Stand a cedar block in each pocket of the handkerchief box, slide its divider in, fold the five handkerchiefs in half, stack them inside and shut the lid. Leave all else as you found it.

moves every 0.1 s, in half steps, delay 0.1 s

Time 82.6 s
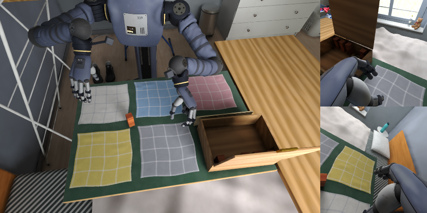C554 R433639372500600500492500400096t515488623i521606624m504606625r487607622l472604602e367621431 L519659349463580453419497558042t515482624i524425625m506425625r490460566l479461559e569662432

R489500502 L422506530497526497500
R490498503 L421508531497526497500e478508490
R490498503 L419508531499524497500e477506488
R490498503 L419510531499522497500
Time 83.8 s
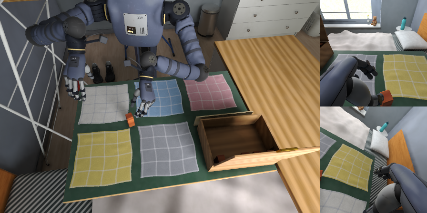C554 R427639373500600500492500400096t515488623i521606624m504606625r487607622l472604602e363621434 L473666365451582470453504588042t515482624i524425625m506425625r490460566l479461559e552668426

L482524502500502500500
L487528500
L492534499
L494538500
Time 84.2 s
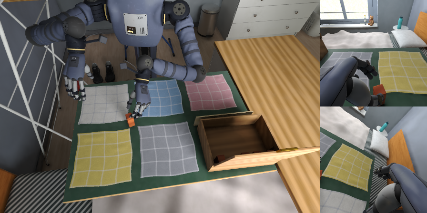C554 R427639374500600500492500400096t515488623i521606624m504606625r487607622l472604602e363621434 L469671366450582471455505589042t515482624i524425625m506425625r490460566l479461559e550671427

L496534501
L497528501
L498516499
hold
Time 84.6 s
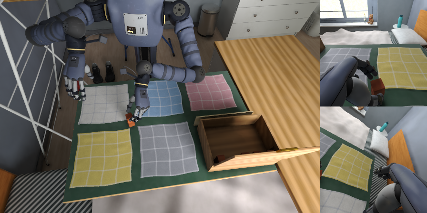C554 R427639374500600500492500400096t515488623i521606624m504606625r487607622l472604602e363621434 L467679366450582471455505589042t515482624i524425625m506425625r490460566l479461559e549674429

hold
hold
Lt500495500i500504500m500505500
hold
Li500504500m500505500
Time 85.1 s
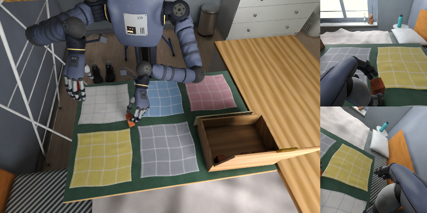C554 R427639374500600500492500400096t515488623i521606624m504606625r487607622l472604602e363621434 L467679366450582471455505589038t515480624i524427625m506427626r490460566l479461559e549674430

Lt500496500i500504500m500505500
Li500504500m500505500
Lt500497500i500504500m500506500
Lt499499500i500504500m500503500
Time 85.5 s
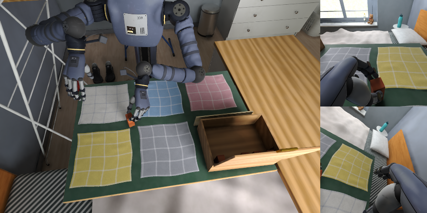C554 R427639374500600500492500400096t515488623i521606624m504606625r487607622l472604602e363621434 L467679366450582471455505589029t516476624i524431625m506433626r490460566l479461559e549674430

Lt499501500i500504500m500500499
Lt500497499i500501500m500503499
Lt501489498i499502499m500506498r500500498l500500499
Lt501483496i499505498m500508497r500500497l500500497
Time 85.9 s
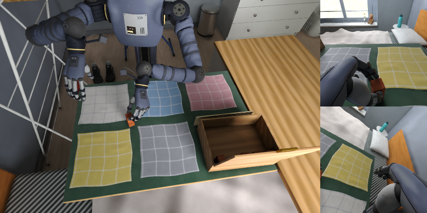C554 R427639374500600500492500400096t515488623i521606624m504606625r487607622l472604602e363621434 L467679366450582471455505589028t515476624i524433625m506434625r490460566l479461559e549674430

Lt501481495i499507498m500509497l501500497
Lr500500497
Lm499510497r500500497l501499498
Ll500500498
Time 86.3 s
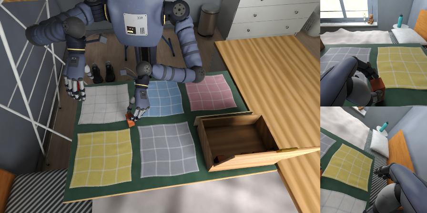C554 R427639374500600500492500400096t515488623i521606624m504606625r487607622l472604602e363621434 L467679366450582471455505589025t516474624i524433625m507434626r490460562l479460556e549674430

Lt501484496m499510496r500500497l500500498
Lr500500497l500500498
L502490501e504490495
L504472501500498500500r500499497l500499498e502484488
L508458501500494500500
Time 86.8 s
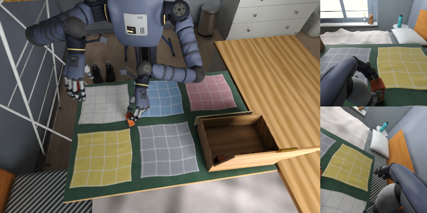C554 R427639373500600500492500400096t515488623i521606624m504606625r487607622l472604602e363621434 L468678366450582471455505589025t516474624i524434625m506435625r491460559l479460553e550674429

L510452501500492500500
L515452501500492500500r499499499l500499499
L522460499500490500500
L534468495500486500500
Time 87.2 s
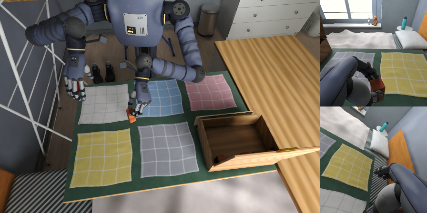C554 R427639374500600500492500400096t515488623i521606624m504606625r487607622l472604602e363621434 L470668366452582468450505587025t516474624i524434625m506435625r490459557l478459551e549670426

L546470491500484500500r500498499
L555472488500482500500e522482497
L564472482500480500500e528480499
L571474479500478500500e529484502
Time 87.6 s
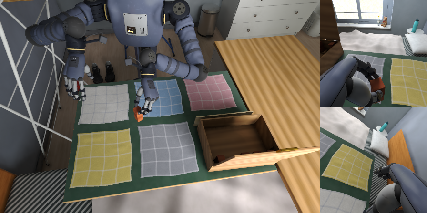C554 R427639374500600500492500400096t515488623i521606624m504606625r487607622l472604602e363621434 L481662364456582462440505580025t516474624i524434625m506435625r490457556l478458551e551667425

L576478476500476500500e530486504
L578482477500476500500e530488506
L578482477500476500500e530486506
L576484476501478498500
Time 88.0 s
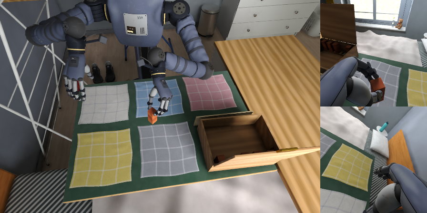C554 R427639373500600500492500400096t515488623i521606624m504606625r487607622l472604602e363621434 L497658359463581455427504568025t516474624i524434625m506435625r490457556l478458551e557664426

L572486477501478498500
L569488478500478500500
L565490478500478500500
L565494478500478500500
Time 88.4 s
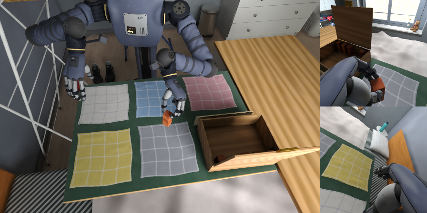C554 R427639373500600500492500400096t515488623i521606624m504606625r487607622l472604602e363621434 L513655354471582450417504556025t516474624i524434625m506435625r490457556l478458551e563661427

L567494479500480500500e521484505
L569494480500480500500
L569492480500478500500
L569494480500478500500
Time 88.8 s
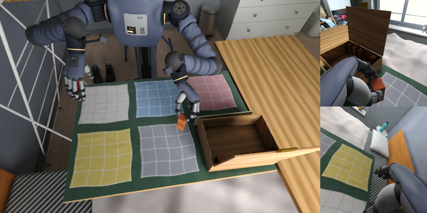C554 R427639374500600500492500400096t515488623i521606624m504606625r487607622l472604602e363621434 L528654349478582447410504542025t516474624i524434625m506435625r490457556l478458551e567659429

L569494478501478498500
L567494477499478497500
L567496477498478499500e514484503
L566496477500480500500
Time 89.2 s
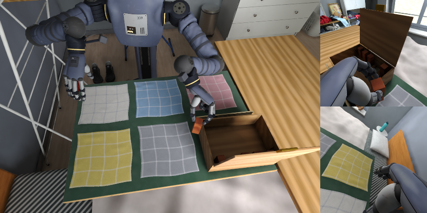C554 R427639374500600500492500400096t515488623i521606624m504606625r487607622l472604602e363621434 L543652344488582444404505527025t516474624i524434625m506435625r490457556l478458551e570657430

L562496475500480500500
L558496474500480500500
L554498473500482500500
L552498472500482500500
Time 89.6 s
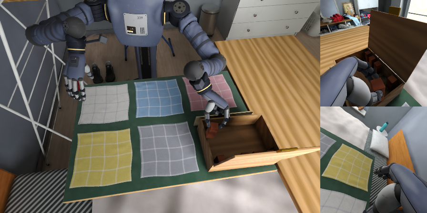C554 R427639374500600500492500400096t515488623i521606624m504606625r487607622l472604602e363621434 L556652339496582443401504513025t516474624i524434625m506435625r490457556l478458551e571654429

L548498472500482500500
L543500469498482499500
L541504463498484499500
L539510461501484498500
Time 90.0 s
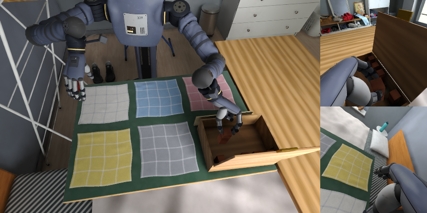C554 R427639374500600500492500400096t515488623i521606624m504606625r487607622l472604602e363621434 L567652333503582443400504500025t516474624i524434625m506435625r490457556l478458551e569651426

L538516458501484498500
L531522460500486500500
L525524466498488499500
L515528476
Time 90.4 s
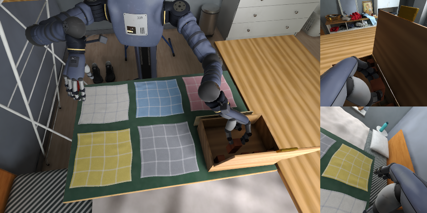C554 R427639373500600500492500400096t515488623i521606624m504606625r487607622l472604602e363621434 L575656324509582444401504489025t516474624i524434625m506435625r490457556l478458551e563648422

L506534483e495500496
L502540488500500500500e496506499
L501540490
L500542494
